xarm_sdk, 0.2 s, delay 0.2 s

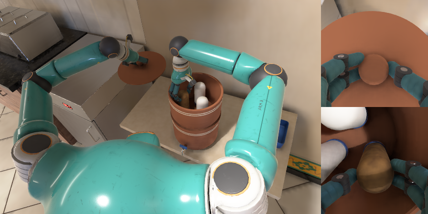R 481 -57 325, 0 0 -100, -74 67 0, 41, tips 0 -30 145, 12 28 146, -12 28 146. L 591 156 413, 66 -11 -74, -17 -99 -1, 27, tips 0 23 145, 12 -21 145, -12 -22 146. Base. Camera -101 -178 932, 61 25 -75, 22 -96 -14
right.set_servo_cartesian([480.8, -56.7, 325.1, -179.9, -0.2, -132.2])
right.set_gripper_position(274)
right.move_thumb(0.0, -29.5, 144.7)
right.move_index(11.5, 27.9, 146.3)
right.move_middle(-11.5, 28.4, 146.5)
left.set_servo_cartesian([590.6, 156.1, 413.0, -179.3, -42.1, -10.1])
left.set_gripper_position(184)
left.move_thumb(0.0, 23.1, 144.9)
left.move_index(11.5, -21.0, 145.1)
left.move_middle(-11.5, -21.6, 145.7)
base.move(0.0, 0.0, 0.0)

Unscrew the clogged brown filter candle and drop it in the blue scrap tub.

right.set_servo_cartesian([481.2, -56.8, 325.1, -179.7, -0.4, -80.0])
right.set_gripper_position(173)
right.move_thumb(0.0, 3.4, 131.1)
right.move_index(11.5, 2.5, 137.9)
right.move_middle(-11.5, 1.3, 137.3)
left.set_servo_cartesian([589.3, 156.3, 415.7, -179.3, -42.1, -10.1])
left.set_gripper_position(83)
left.move_thumb(0.0, -6.5, 131.6)
left.move_index(11.5, 5.4, 132.5)
left.move_middle(-11.5, 0.8, 136.9)
base.move(-0.3, 0.0, 0.0)
